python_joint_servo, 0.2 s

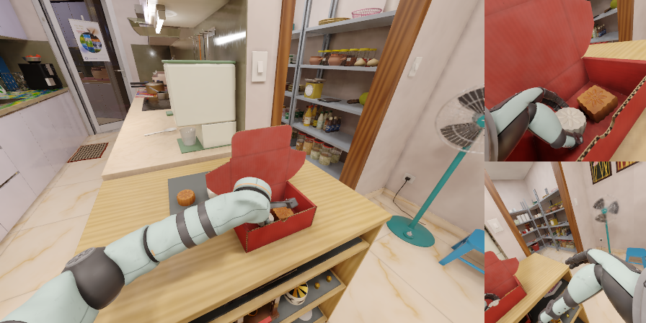R joints -39 48 96 140 129 -74 96, 295 -421 244, 61 64 -46, 71 -70 -3, 81, tips 13 -10 103, 18 89 104, 3 90 105. L joints 85 19 -52 86 64 -102 119, 606 -95 37, 6 -34 -94, -99 -15 -2, 46, tips 12 -10 104, 18 -69 105, 3 -69 105. Torso joints 140. Base. Camera 233 -7 433, 87 -5 -49, -5 -100 1
right.servo_j([-0.677, 0.846, 1.678, 2.440, 2.247, -1.288, 1.672])
right.gripper.move(0.081)
right.move_thumb(0.013, -0.010, 0.103)
right.move_index(0.018, 0.089, 0.104)
right.move_middle(0.003, 0.090, 0.105)
left.servo_j([1.490, 0.332, -0.904, 1.501, 1.117, -1.776, 2.072])
left.gripper.move(0.046)
left.move_thumb(0.012, -0.010, 0.104)
left.move_index(0.018, -0.069, 0.105)
left.move_middle(0.003, -0.069, 0.105)
torso.move(0.140)
base.move(0.000, 0.000, 0.000)

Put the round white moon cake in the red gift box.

right.servo_j([-0.677, 0.846, 1.676, 2.439, 2.246, -1.288, 1.672])
left.servo_j([1.473, 0.330, -0.913, 1.499, 1.093, -1.756, 2.068])
left.gripper.move(0.031)
left.move_thumb(0.012, -0.015, 0.104)
left.move_index(0.018, -0.066, 0.105)
left.move_middle(0.003, -0.067, 0.105)
